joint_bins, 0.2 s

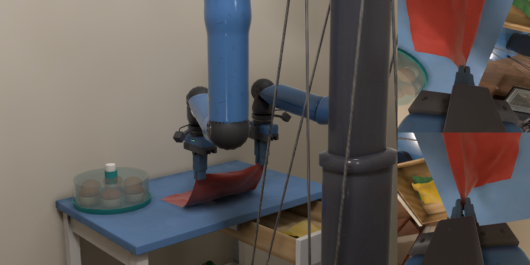R joints -12 -7 108 -1 -98 -81, 395 -151 936, 5 0 -100, 100 5 5, 9. L joints -23 -6 107 -1 -98 -64, 380 95 936, 5 0 -100, -100 -6 -5, 2. Torso joints 836. Base. Camera -984 1012 1401, 81 -55 -20, -56 -83 -3

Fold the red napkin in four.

128 140 114 128 126 128 23 135 137 118 129 128 119 14 128 128 128 128
